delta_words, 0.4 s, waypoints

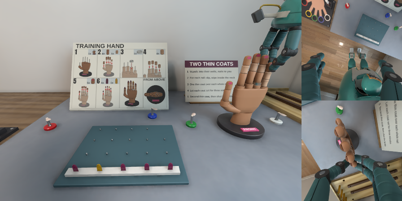R 336 54 366, 1 100 8, 24 -8 97, 8, tips 0 -13 145, 12 12 146, -12 14 147. L -190 -144 101, 0 100 0, 94 0 34, 126, tips 0 75 145, 12 -74 147, -12 -74 147. Base. Head -20 24. Camera 262, 0 41 91, 100 0 0

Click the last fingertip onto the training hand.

R down 2 tipaway 0 open 13t500493500i500507500m500506500 L right 0 B500500500 E500500
